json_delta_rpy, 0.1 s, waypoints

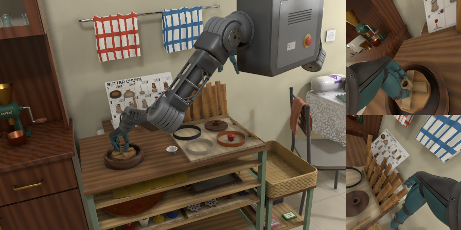R 460 -260 301, -1 0 -100, 99 17 -1, 96, tips 15 -12 123, 21 106 124, 4 106 125, -13 107 122. L 535 431 62, 2 0 -100, -93 -37 -2, 22, tips 14 -22 124, 25 -60 126, 6 -57 126, -10 -43 56. Base. Camera -652 1014 749, 73 -56 -38, -63 -77 -8

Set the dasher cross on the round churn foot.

{"right": {"position": {"x": -0.1, "y": 0.0, "z": 0.0}, "rotation": {"roll": -0.2, "pitch": -0.2, "yaw": 0.8}, "thumb": {"thumb_x": -0.1, "thumb_y": 0.1, "thumb_z": 0.0}, "index": {"index_x": 0.1, "index_y": 0.0, "index_z": 0.0}, "ring": {"ring_x": 0.0, "ring_y": -0.1, "ring_z": 0.0}}, "left": {"position": {"x": -0.4, "y": 0.1, "z": -0.2}, "grip": 0.43, "thumb": {"thumb_x": -0.2, "thumb_y": 9.3, "thumb_z": -0.9}, "index": {"index_x": 1.2, "index_y": -13.5, "index_z": -1.0}, "middle": {"middle_x": 0.0, "middle_y": -17.4, "middle_z": -1.0}, "ring": {"ring_x": 0.0, "ring_y": 1.0, "ring_z": 2.0}}, "base": {"forward": -0.1, "left": -0.2, "turn_left": 0.0}}
